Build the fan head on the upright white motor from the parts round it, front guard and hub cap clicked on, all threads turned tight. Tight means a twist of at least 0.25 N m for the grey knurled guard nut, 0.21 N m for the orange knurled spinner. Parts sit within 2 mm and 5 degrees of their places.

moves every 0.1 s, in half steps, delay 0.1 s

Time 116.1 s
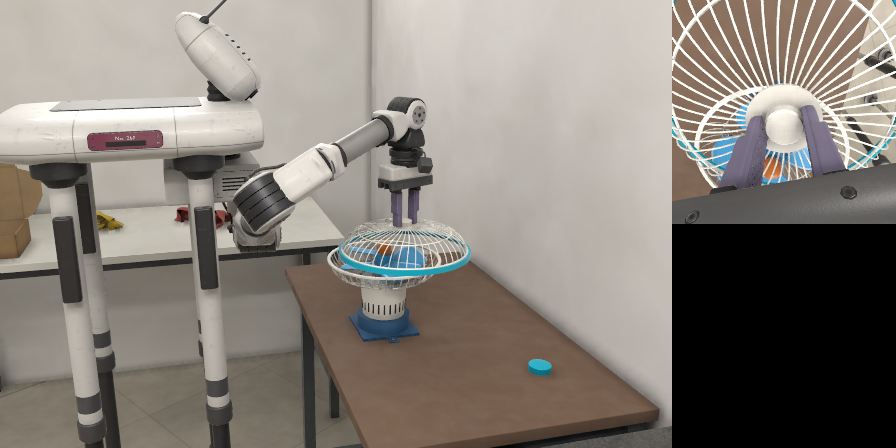C517 R534602585501600499417500444030e466576532

R473524628e570496521
R473536620e572500523
R475546606e572508523
R483550574e556514516
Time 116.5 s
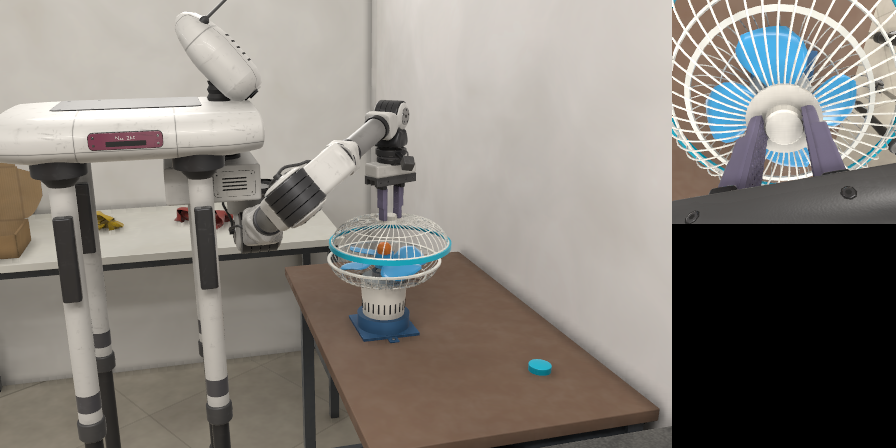C517 R528607610501600499417500444030e480575536

R492544542e532514508
R496526516
R500510504
hold
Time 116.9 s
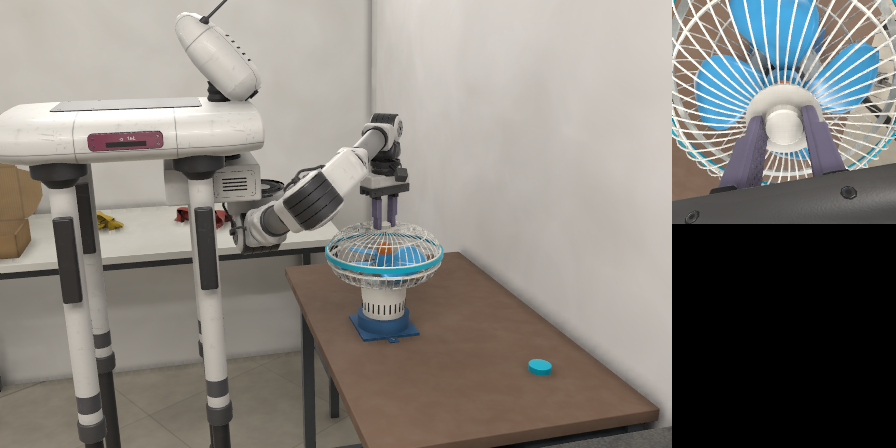C517 R526614618500600499417500444030e488577539

hold
R500504500
R500510502
R500514502
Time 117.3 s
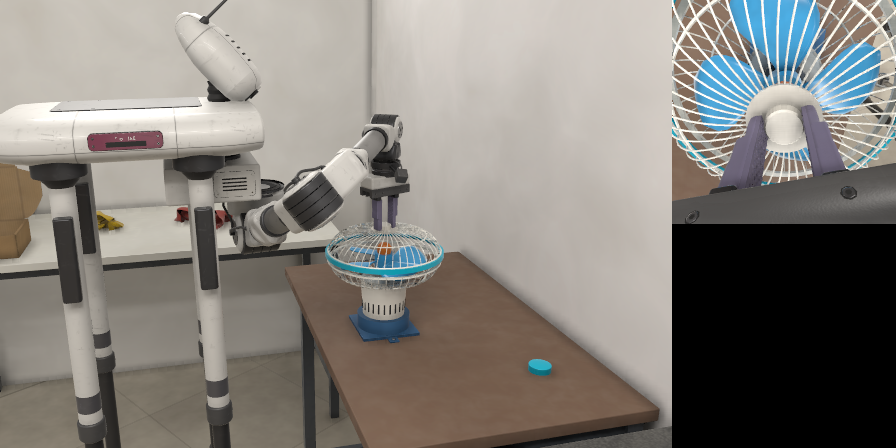C517 R527615618500600499417500444030e488577539

R500516500
R500518500
R500518500
R500516500
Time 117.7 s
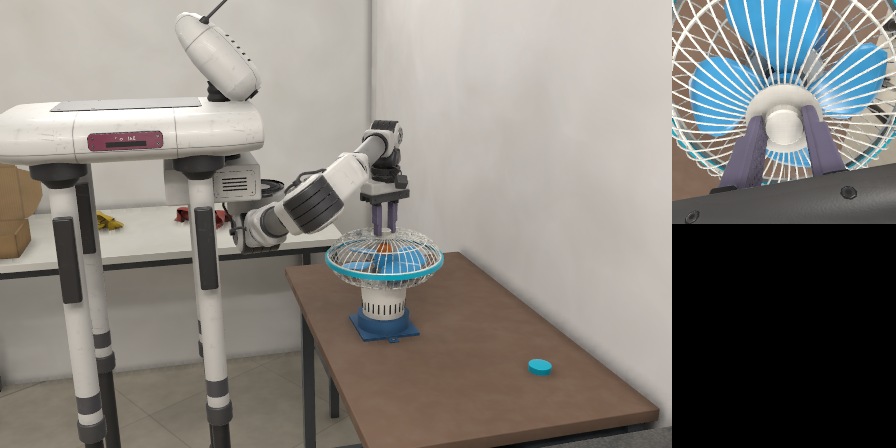C517 R527618618500600500417500444030e488579538

R500516500
R500524500
R500530500
hold
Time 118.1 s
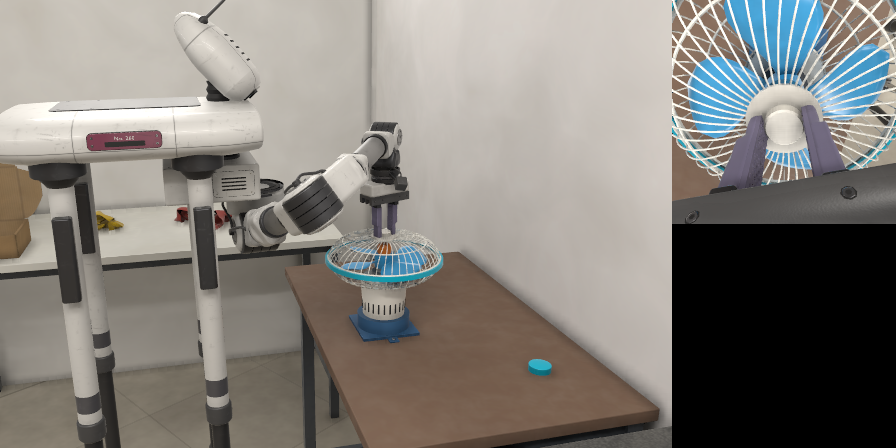C517 R527619618501600500417501444031e488579538

R500530500
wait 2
R500520500
R500512500
R500506500
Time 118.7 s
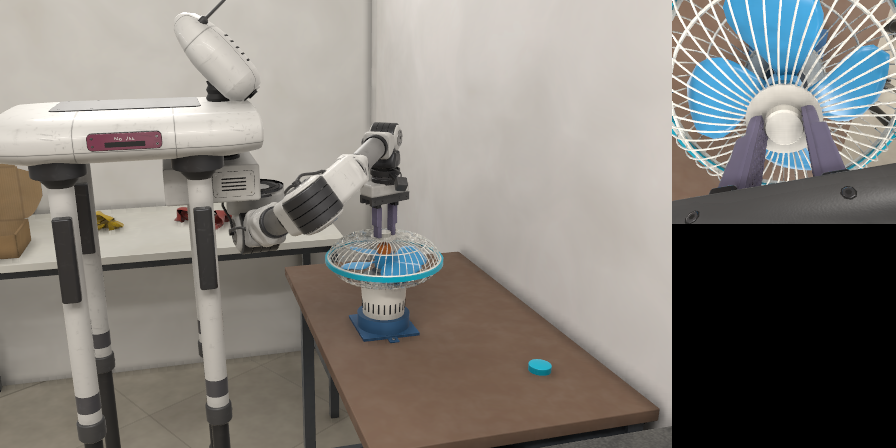C517 R527619618501600500418500443030e488579538

R500502500
R500500500
R500496500
hold
hold
R500498500500500500500
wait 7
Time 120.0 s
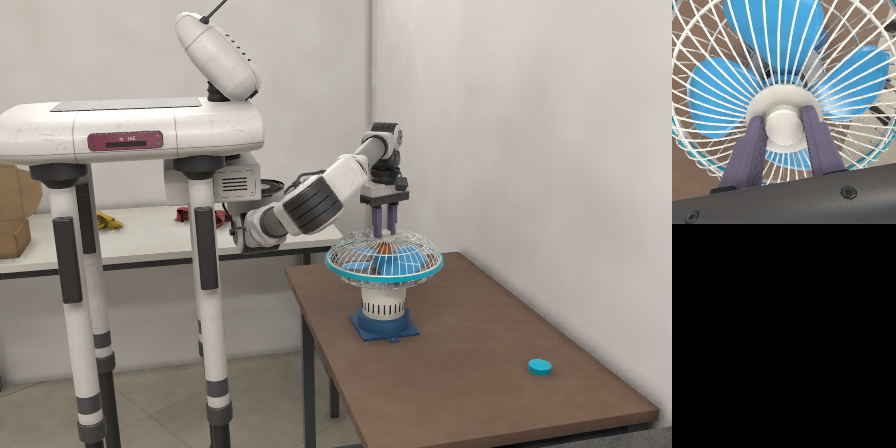C517 R527619618501600500418500443030e488579538

R500500500500500500514
R500498500
R500496500500502502500
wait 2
R500500500500500500500
R500502500
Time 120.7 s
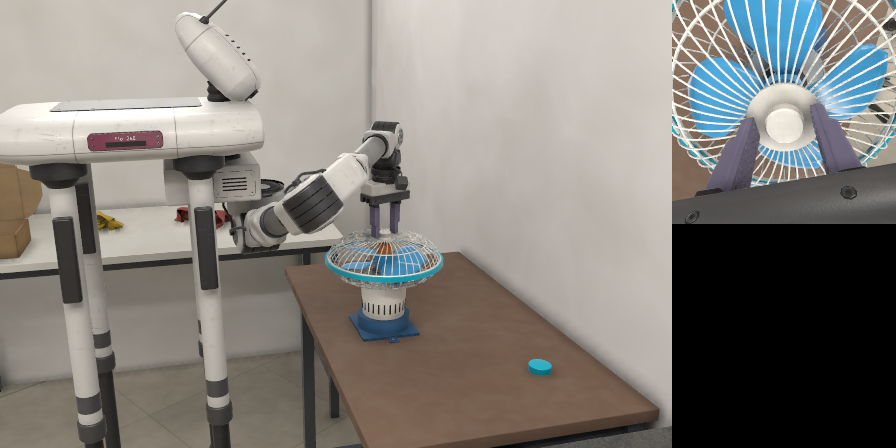C517 R527619618500600500417500444044e488579538

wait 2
R500496500500500500524
R502478500
R506460496
R522458484
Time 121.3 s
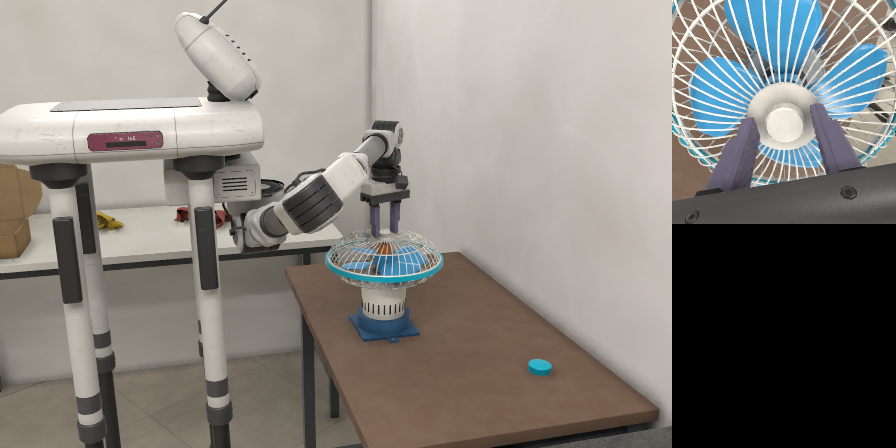C517 R527617618500600500417500444044e487578538

R544468468
R572490451500496500500
R590512437500494500500
R601532429500494500500
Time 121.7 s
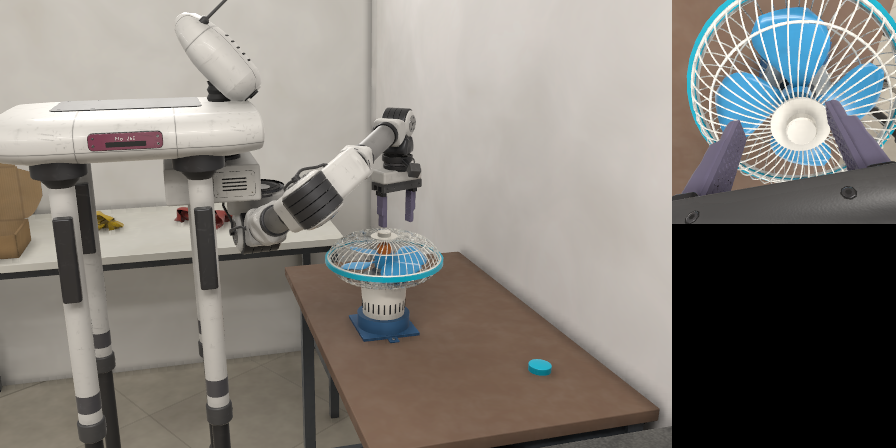C517 R535611612500600500418500443068e488578539

R603544429500494500500
R601552431498494498500e514516500
R599558431498494498500e516512504
R597560431498494498500
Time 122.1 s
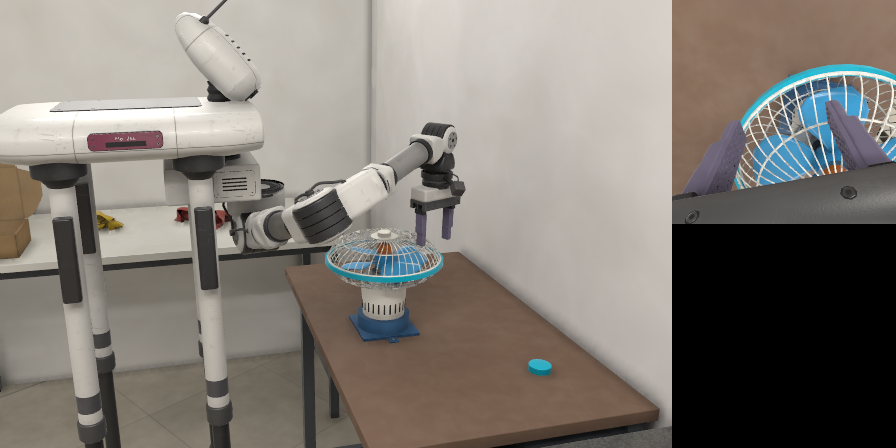C517 R556619598499600500420500440068e492584538

R596566433500494498500
R596570437500494498500
R592572437500492498500
R590576439498492498500
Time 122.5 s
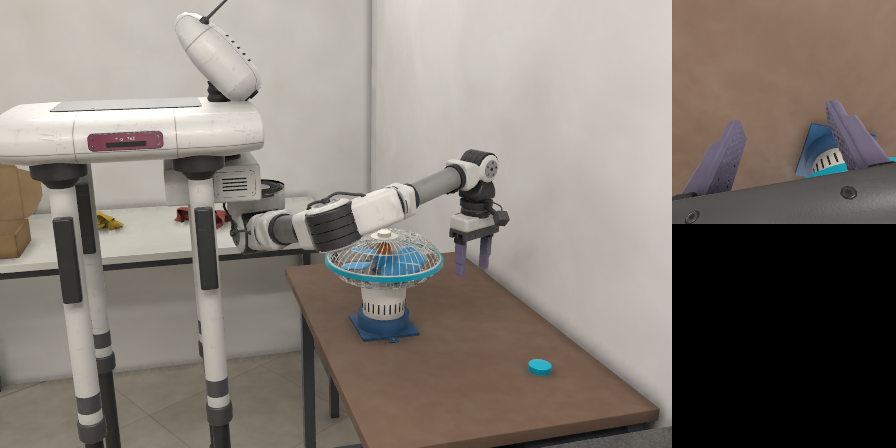C517 R573629586499600500422500437068e498590539

R588580439498494498500
R586584441498494498500
R582586443500494498500
R574590451500494498500
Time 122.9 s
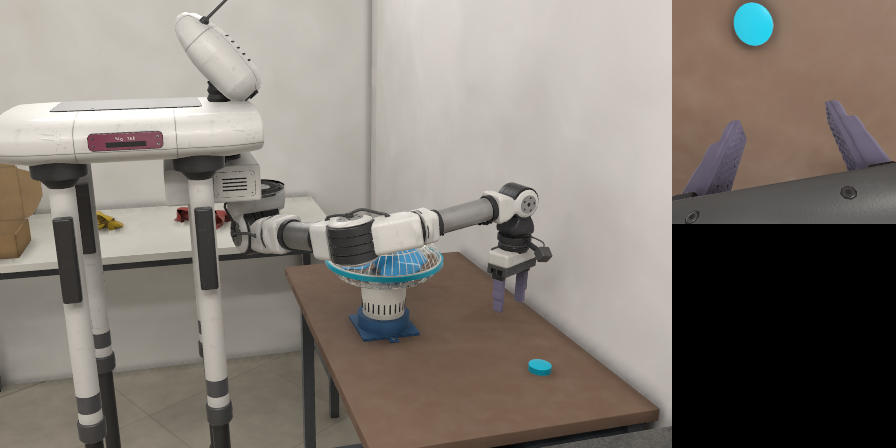C517 R593647572499600500426499433068e508599544

R564590458
R544576472498498498500
R524556486498498498500
R510530494
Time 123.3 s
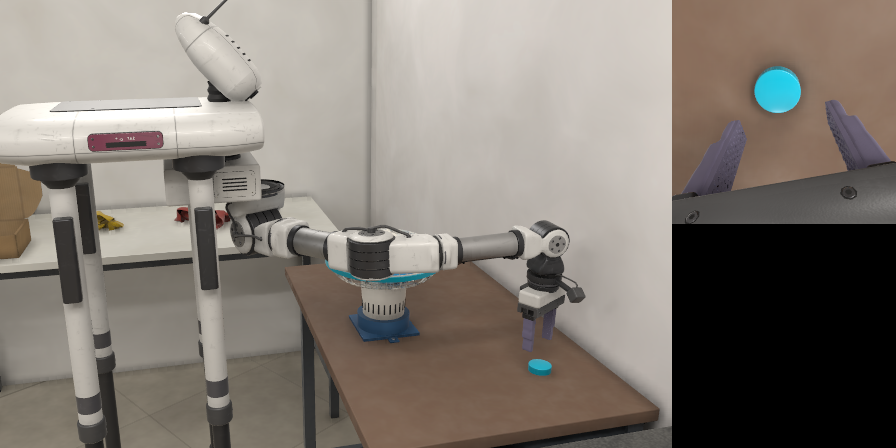C517 R606664563499600500428500431068e516608550

R504512498
hold
hold
R502518502
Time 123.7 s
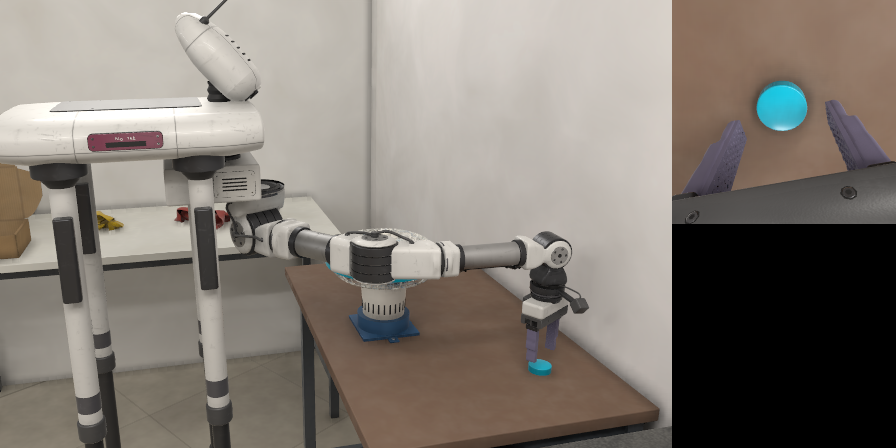C517 R607668563500600500428500430068e517610551

R502538504
R502546504
R502538502
R500520500500500498500
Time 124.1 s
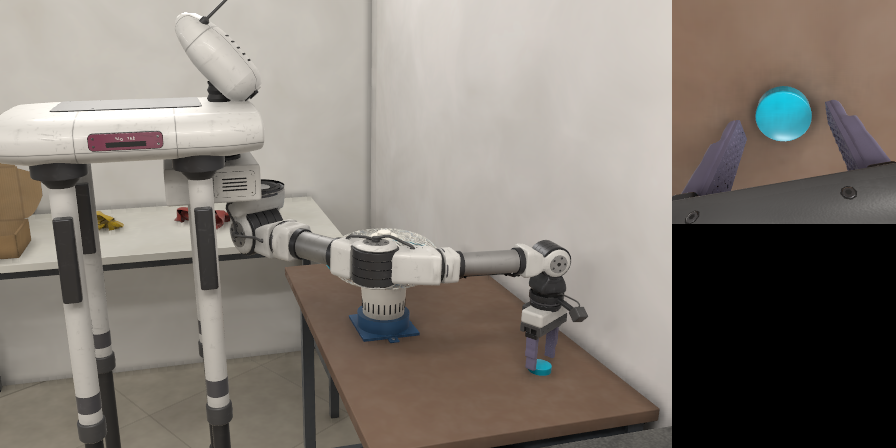C517 R607674563500600500428500430068e517613551

hold
R500500500
R500500500500500500460
R500502500500500500460
R500500500500500500460
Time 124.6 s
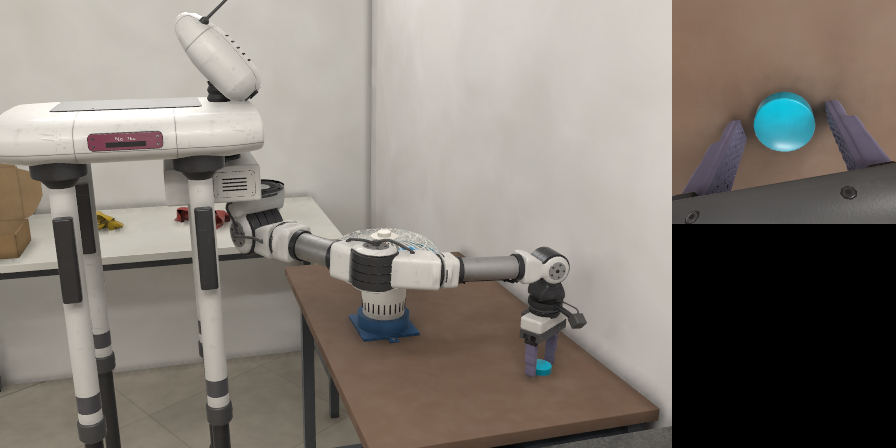C517 R607677563501600500428500430068e517614551

R500500500
R500500500500500500460
R500500500500500500460
R500500500500500500490
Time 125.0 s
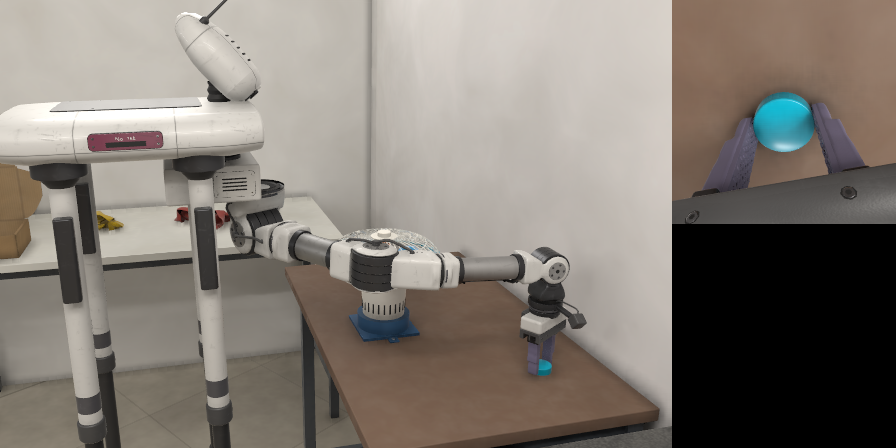C517 R607677563501600500428500430047e517614551

R500500500500500500490
R500500500500500500490
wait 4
R500476500
R498448502
R486414510
R472394520
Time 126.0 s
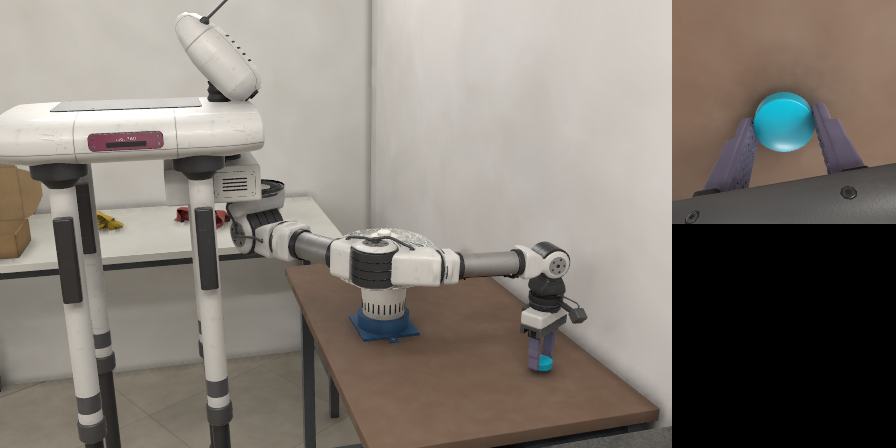C517 R607672563501600500428500430046e517612550

R454388530
R440392542
R428402549e456454472
R422408555
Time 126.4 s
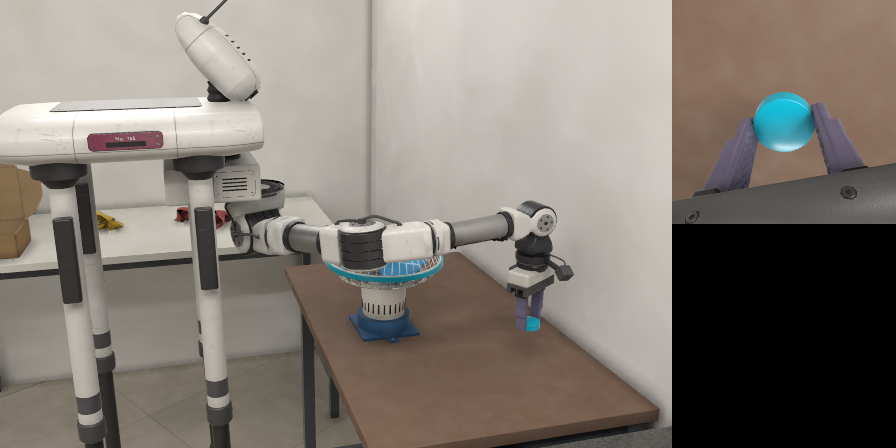C517 R600653568501600499428500430046e511600546

R416418559502500502500
R410422563
R406428565
R404434565
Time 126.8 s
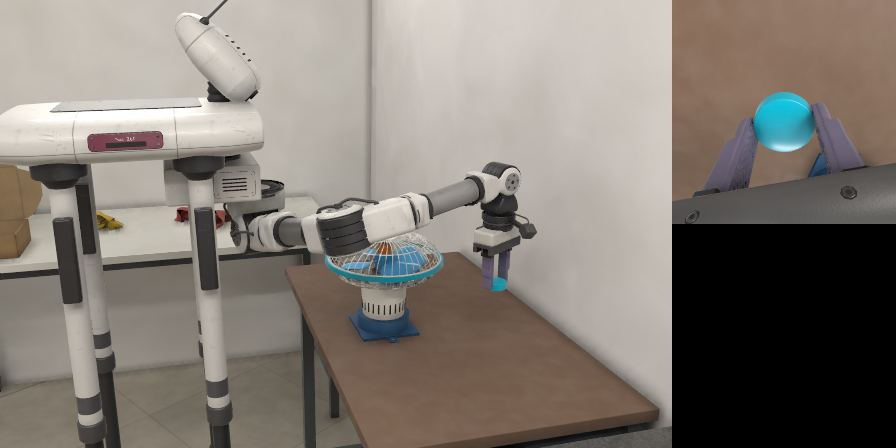C517 R582633581501600499428501430046e501592541

R404440567
R401442569
R399446571
R397452571e472470498
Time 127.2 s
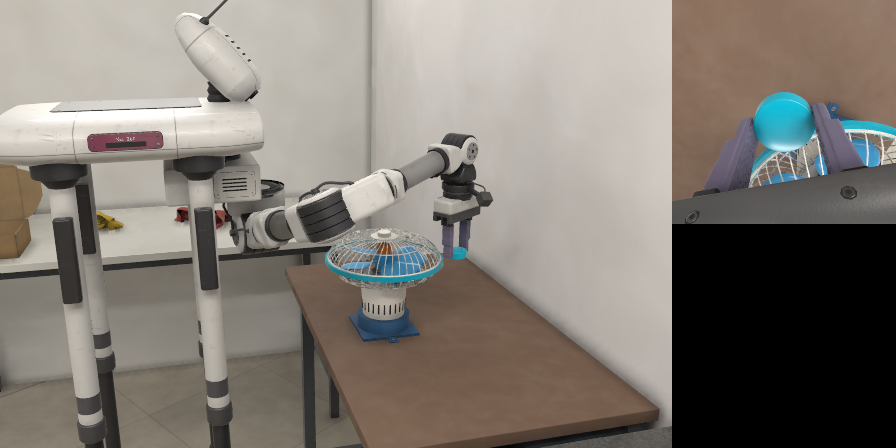C517 R562620594501600499428500430046e493583539

R395460573
R395466573
R399480571e486478504
R410492563e502498502
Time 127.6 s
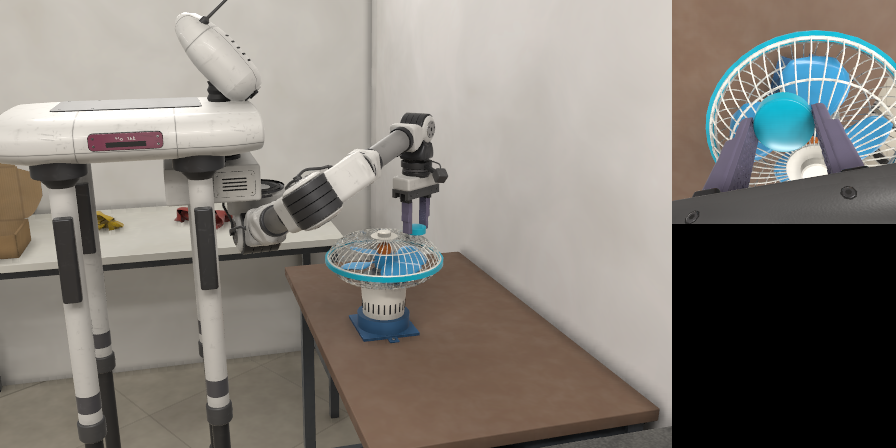C517 R541612608501600499428500430046e487576539

R436510546e516518498
R464520528e516522496
R486518512e510516496
R496508504
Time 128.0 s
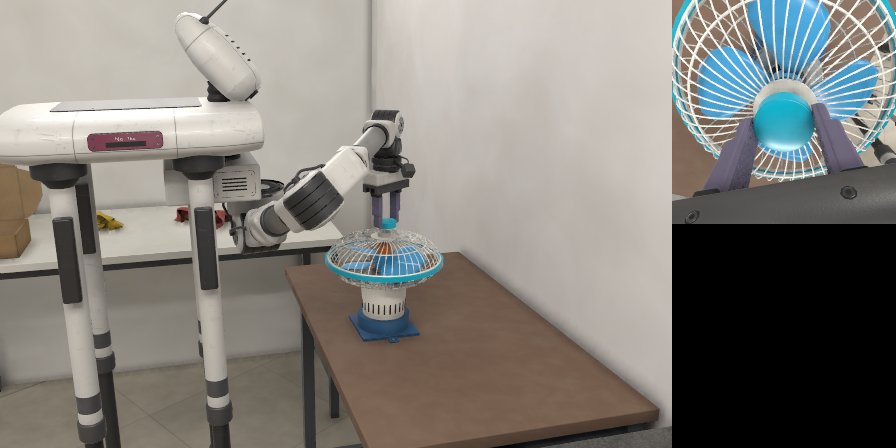C517 R527613618501600499428500430046e488578539

hold
R500500502
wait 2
R500502500
R500506500
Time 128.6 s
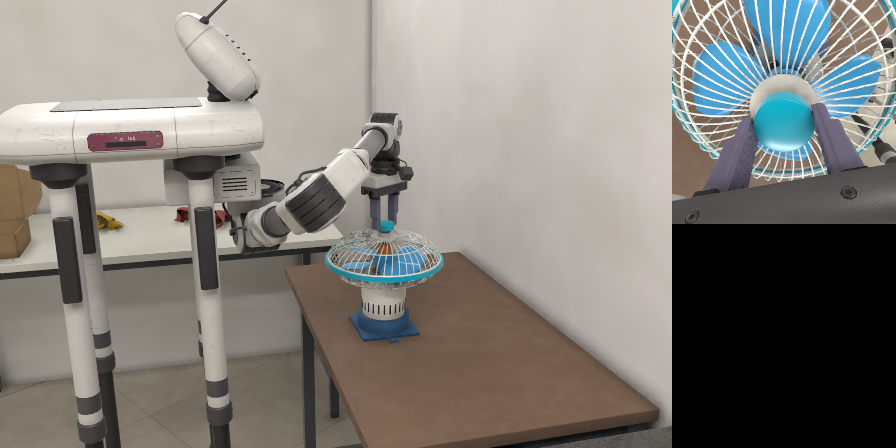C517 R526614618501600500428500430046e489578539

R500512500
R500516500
R500518500
R500518500
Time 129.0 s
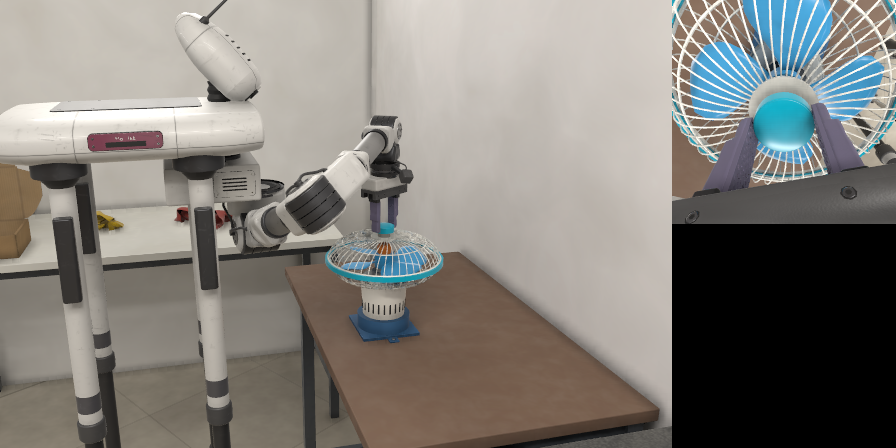C517 R526615618501600500428500430046e489579538

R500520500
R500518500
R500522500
R500526500
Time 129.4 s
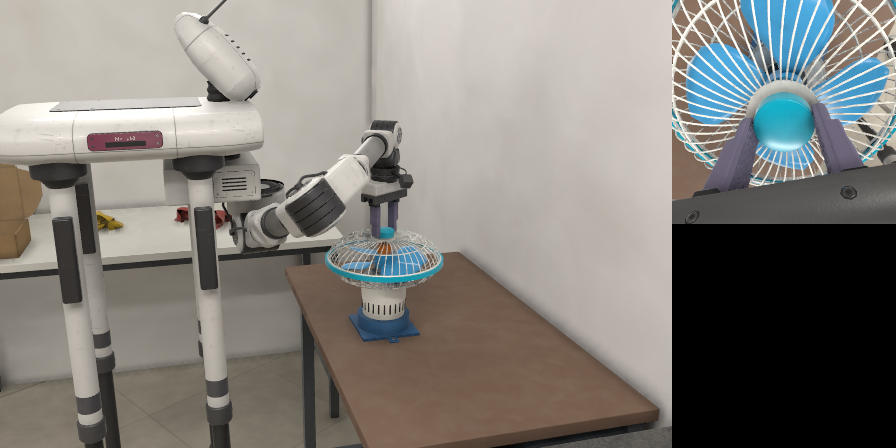C517 R526618618501600500428500430046e489580538

R500526500500500502500
hold
hold
R500518500500500502508
R500512500
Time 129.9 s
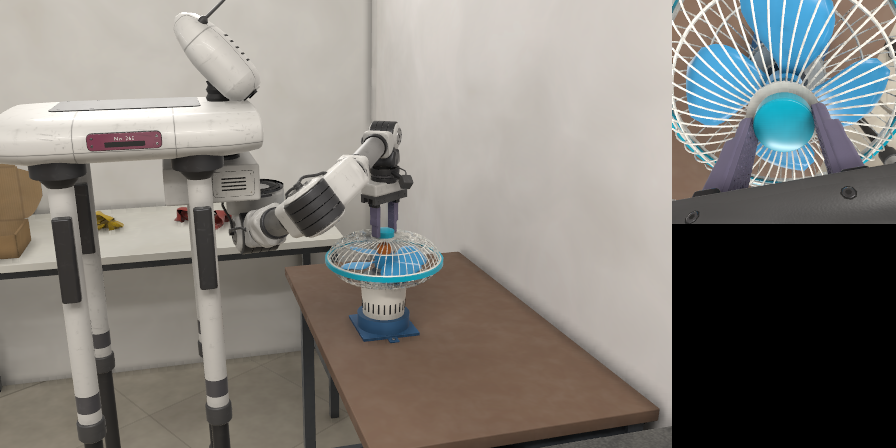C517 R526618618501600500428501431047e489580538

R500506500
R500502500
R500500500
R500498500
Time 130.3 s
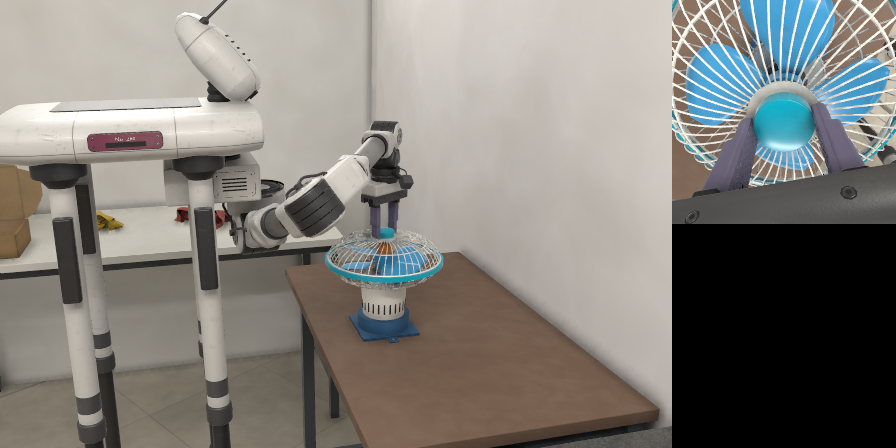C517 R526618618501600500428500431047e488580538

R500496500
hold
hold
R500500500
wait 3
R500500500500500500514
R500498500
R500496500
hold
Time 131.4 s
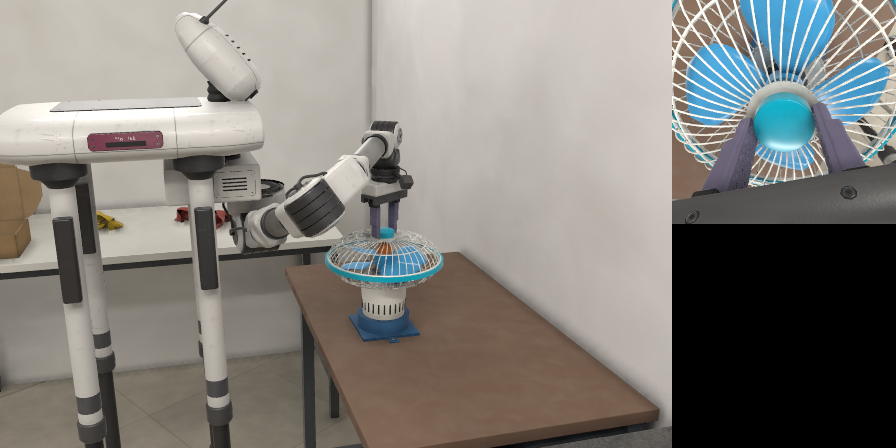C517 R526618618501600500428501431054e488580538

hold
hold
R500476500500500500519
R498448500
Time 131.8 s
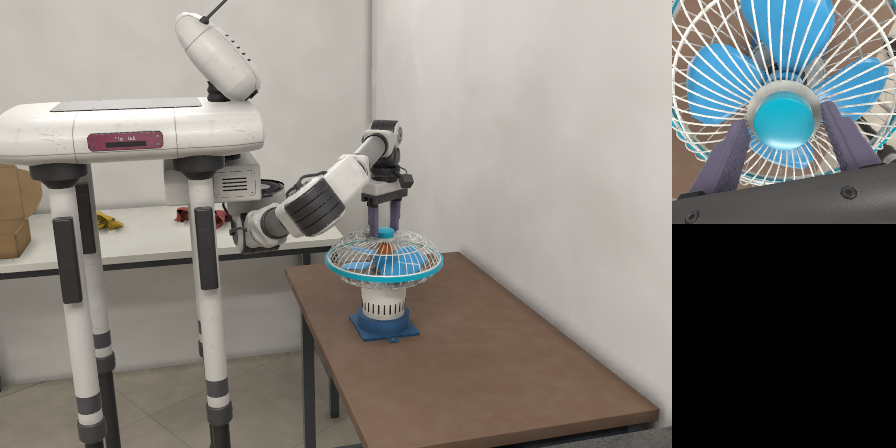C517 R526618618500600500428500431061e488580538

R488422500
R478414500e500476512
R476424498e504486510
R480446498e514500508
